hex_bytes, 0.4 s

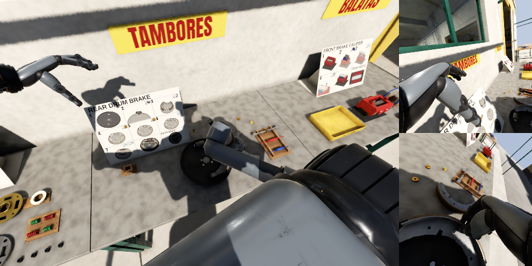R 143 695 403, -13 99 -1, 96 12 27, 1, tips 17 37 124, 24 55 125, 6 54 125, -14 43 56. L -338 314 410, 59 78 22, -26 44 -86, 96, tips 17 13 122, 29 -106 123, 6 -107 125, -18 -107 121. Camera 783, 0 81 59, 100 0 0

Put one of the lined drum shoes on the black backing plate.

80680C86D8067FA7D8FE6800800800800800800800800800800800800800800800800800800000800800800800800800800800800800800800
